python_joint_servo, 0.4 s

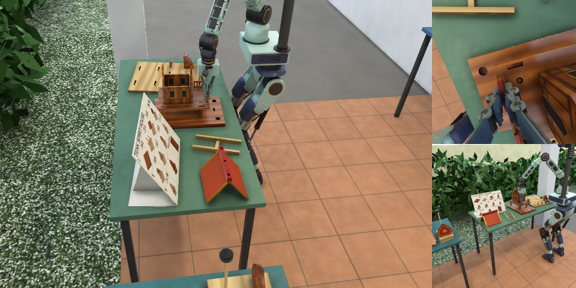R joints -45 37 6 104 -6 40 -34, 350 371 887, 0 -1 -100, 100 -4 0, 6. Torso joints 374. Base. Camera 590 1979 1903, -14 -76 -63, -99 15 4
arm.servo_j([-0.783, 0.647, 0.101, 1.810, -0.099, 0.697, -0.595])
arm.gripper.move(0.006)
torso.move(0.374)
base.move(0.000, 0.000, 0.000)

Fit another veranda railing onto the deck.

arm.servo_j([-0.801, 0.669, 0.075, 1.807, -0.071, 0.677, -0.619])
arm.gripper.move(0.000)
